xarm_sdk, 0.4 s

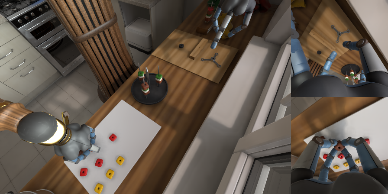R 612 -460 47, 0 0 -100, 86 51 0, 27, tips 0 -24 178, 23 0 178, 0 23 178, -23 0 178. L 676 366 198, 0 0 -100, 98 20 0, 36, tips 0 28 179, 146 0 157, 0 -28 179, -146 0 157. Camera 904 -294 637, -44 26 -86, 66 74 -11
right.set_servo_cartesian([612.2, -460.5, 47.1, -180.0, 0.0, 120.5])
right.set_gripper_position(119)
right.move_thumb(0.0, -23.8, 177.8)
right.move_index(22.6, 0.2, 178.3)
right.move_middle(-0.4, 23.2, 177.6)
right.move_ring(-23.0, -0.2, 178.3)
left.set_servo_cartesian([675.6, 365.9, 198.3, 179.8, 0.1, 101.5])
left.set_gripper_position(157)
left.move_thumb(0.0, 28.0, 179.2)
left.move_index(145.7, -0.1, 157.4)
left.move_middle(0.2, -27.7, 179.0)
left.move_ring(-145.9, 0.1, 157.3)

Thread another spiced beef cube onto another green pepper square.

right.set_servo_cartesian([609.6, -398.7, 92.9, -180.1, 0.0, 118.3])
right.set_gripper_position(55)
right.move_thumb(0.0, -18.8, 175.3)
right.move_index(12.9, -0.2, 173.5)
right.move_middle(-0.4, 15.4, 173.7)
right.move_ring(-13.4, -0.2, 173.5)
left.set_servo_cartesian([675.2, 365.9, 198.6, 179.8, 0.1, 101.5])
left.set_gripper_position(156)
left.move_thumb(0.0, 27.9, 179.2)
left.move_index(145.8, -0.1, 157.3)
left.move_middle(0.2, -27.8, 179.0)
left.move_ring(-146.0, 0.1, 157.2)
